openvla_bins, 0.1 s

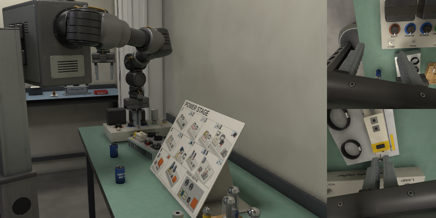R -124 67 1628, 1 98 19, -87 10 -47, 8. L -294 -158 1733, 1 98 19, 100 -3 8, 60. Base. Camera 490, -1 -98 -19

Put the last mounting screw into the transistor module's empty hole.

127 132 129 128 128 128 1 128 128 128 128 128 128 139 128 128 128
